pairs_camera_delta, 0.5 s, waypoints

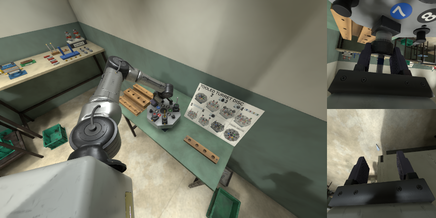R 261 568 20, 0 62 78, 80 47 -38, 61. L -74 -74 854, -60 28 75, -39 73 -57, 41. Base. Head 75 52. Camera 769, 0 -62 -78

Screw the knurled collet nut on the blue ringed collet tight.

R: position x=+0 y=+0 z=+0 | L: position x=+0 y=+1 z=+0 rotation rx=-0.6 ry=+9.9 rz=+12.6 grip=-10 | base forward=+0 left=+0 turn_left=+0.0
